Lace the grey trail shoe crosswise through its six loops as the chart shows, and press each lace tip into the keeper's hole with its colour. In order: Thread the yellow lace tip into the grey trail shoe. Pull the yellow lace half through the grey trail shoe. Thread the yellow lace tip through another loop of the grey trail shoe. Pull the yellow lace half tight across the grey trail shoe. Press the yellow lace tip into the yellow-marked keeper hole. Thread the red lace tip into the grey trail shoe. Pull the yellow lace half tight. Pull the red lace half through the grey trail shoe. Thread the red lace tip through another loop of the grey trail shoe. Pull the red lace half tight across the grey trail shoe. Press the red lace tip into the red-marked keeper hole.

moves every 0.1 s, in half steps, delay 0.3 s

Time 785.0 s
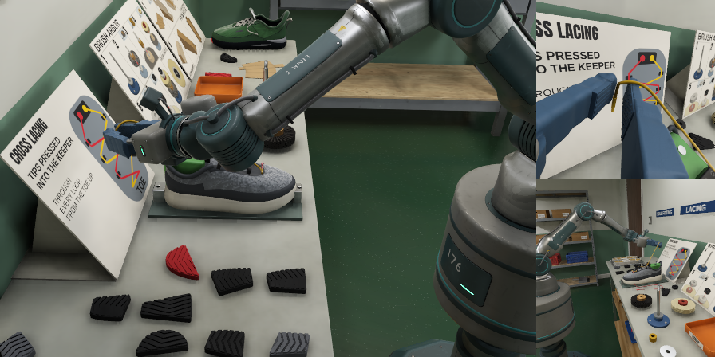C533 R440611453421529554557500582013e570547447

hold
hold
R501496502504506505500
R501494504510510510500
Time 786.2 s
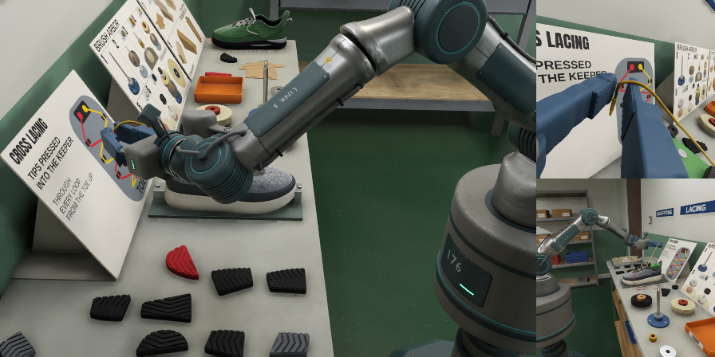C533 R439610454426511566566500575013e564555443

hold
hold
hold
R503496500500500500496
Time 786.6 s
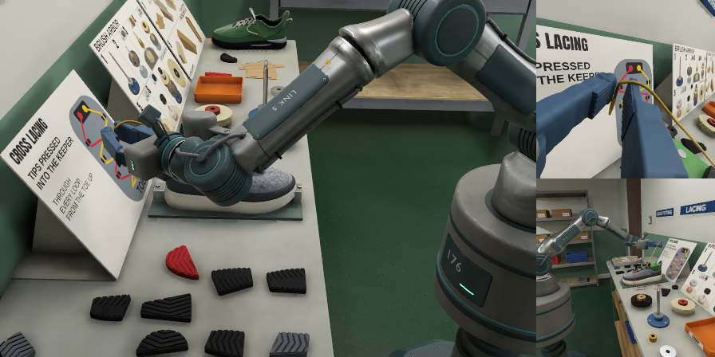C533 R440610454426511566567500575013e564555443

hold
hold
hold
R501498501
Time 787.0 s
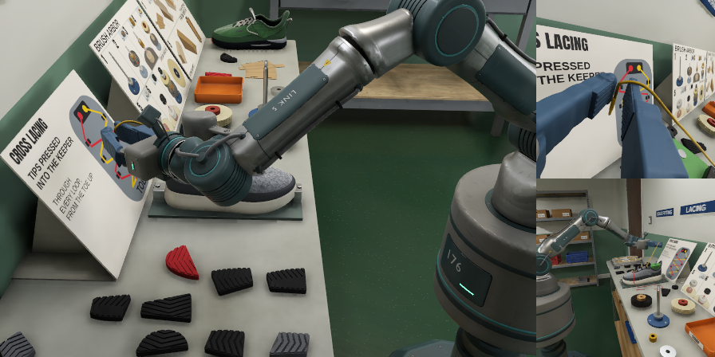C533 R440610454426511566567500575013e564555443

hold
hold
hold
hold
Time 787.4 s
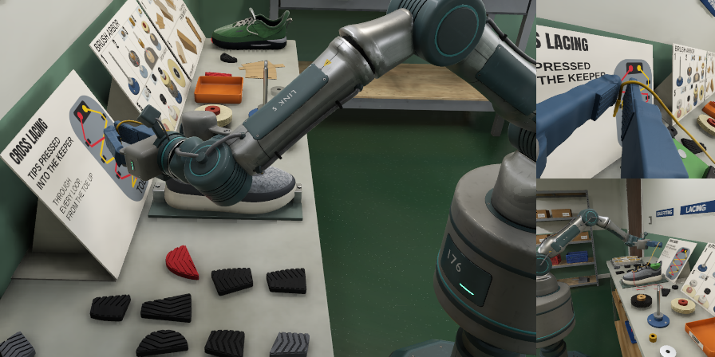C533 R440610454426511566567500575008e564555443

hold
hold
hold
hold
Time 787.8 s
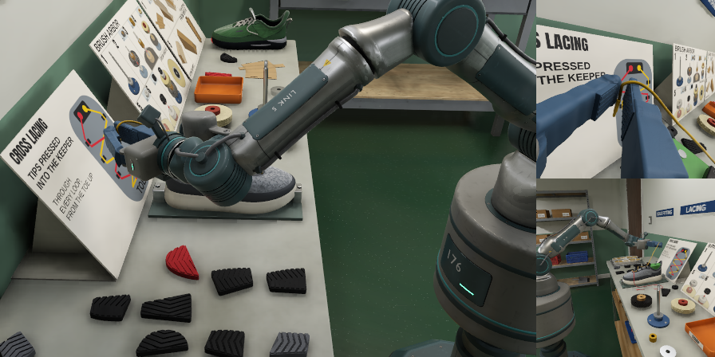C533 R440610454426511566567500575008e564555443

hold
hold
hold
hold
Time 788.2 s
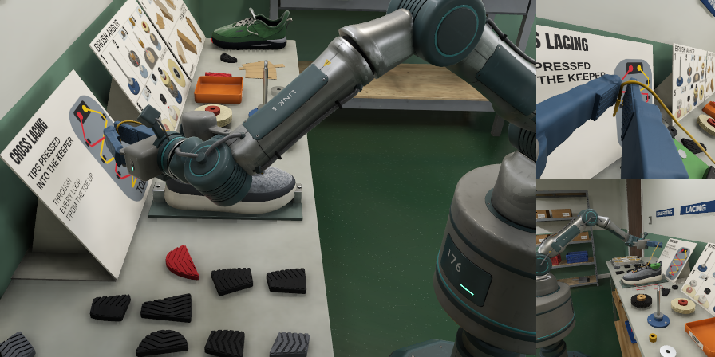C533 R440610454426511566567500575008e564555443

hold
hold
hold
hold
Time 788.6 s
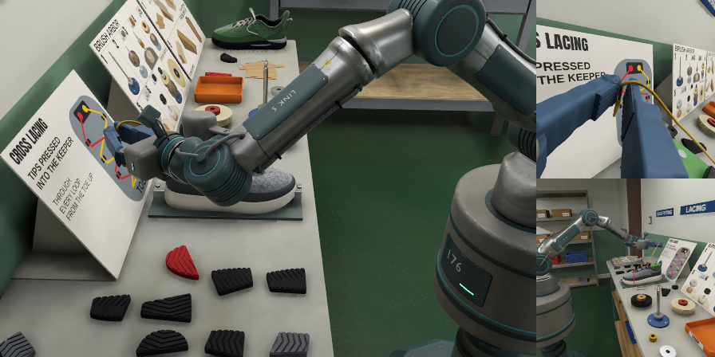C533 R440610454426511566567500575008e564555443

hold
hold
hold
hold
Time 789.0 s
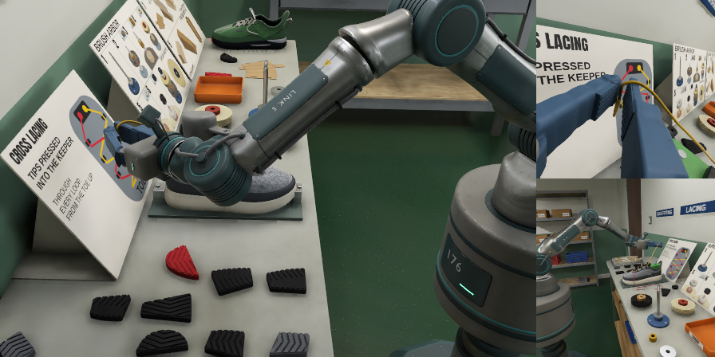C533 R440610454426511566567500575008e564555443

R503498500499500501503
R503498500499500501503
R503496500500500500503
R501496501500500500495
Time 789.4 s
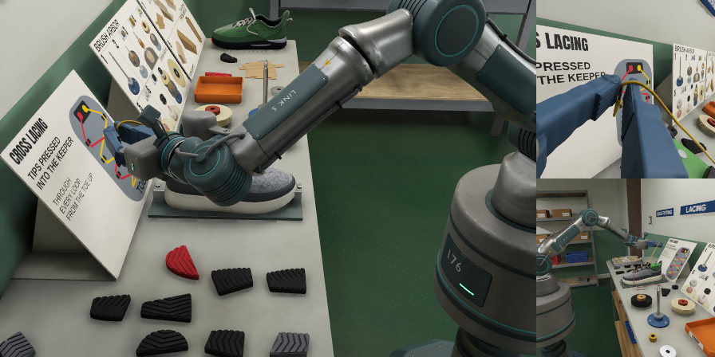C533 R440610454426511566567500575008e564555443

hold
hold
hold
hold
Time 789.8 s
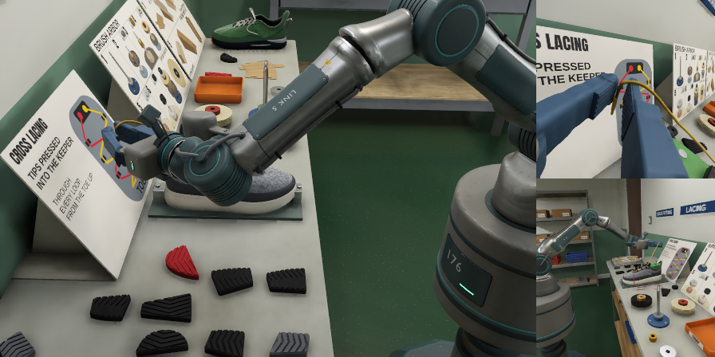C533 R439610454426511566567500575008e564555443

hold
hold
R499498533501502499500
R493500564500504497500
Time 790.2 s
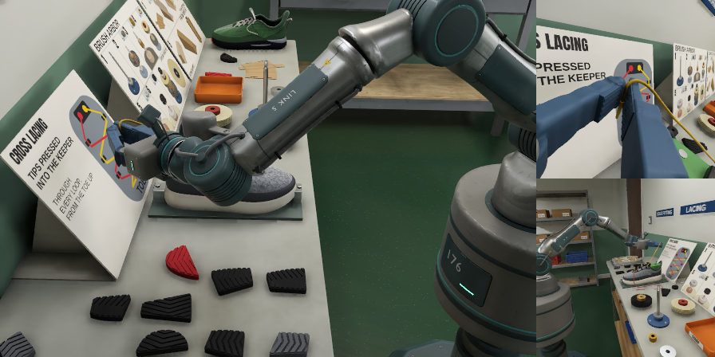C533 R439610454426511566567500575003e564555443

R491502579499504496500
R491502577499504496500
R493502576499504496500
R495502578499504496500
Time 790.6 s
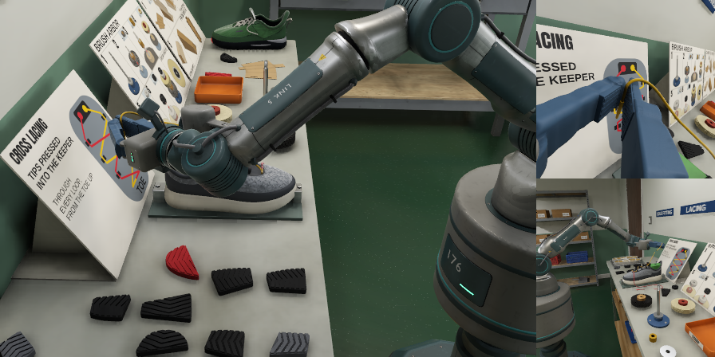C533 R438610462427512568568499573003e563555446

R502502579499502496500
R509502577
R518502578
R521504578
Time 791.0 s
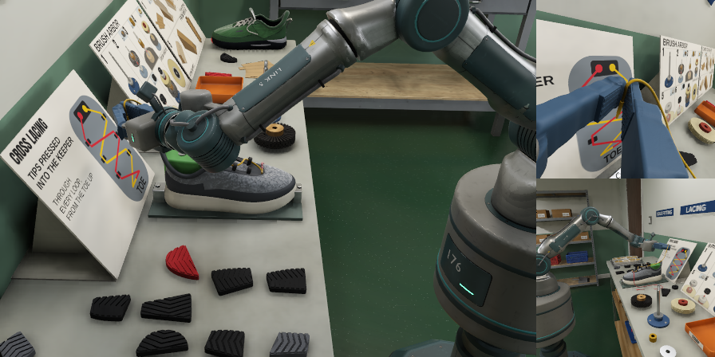C533 R436612479430515570570497571003e562554453

R525504575500502500500
R529504567
R537506550
R544506533
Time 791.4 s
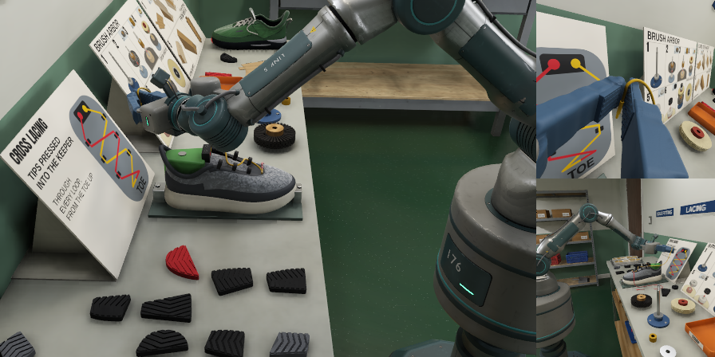C533 R439613496430515569570497571003e563550462

R554508511
R563510496
R565512482
R564510473
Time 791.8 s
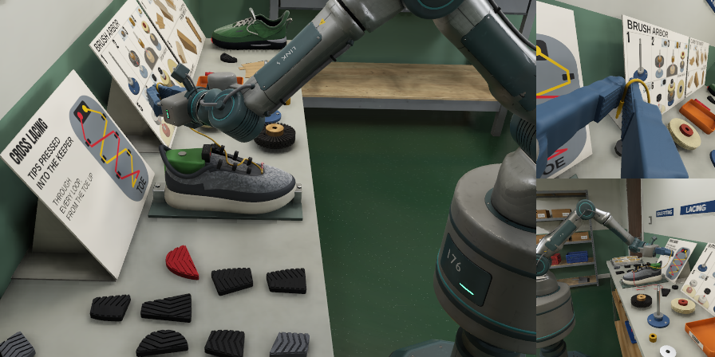C533 R446615506430515570570497571003e566546467

R555510464
R547508458
R537510452
R533508449
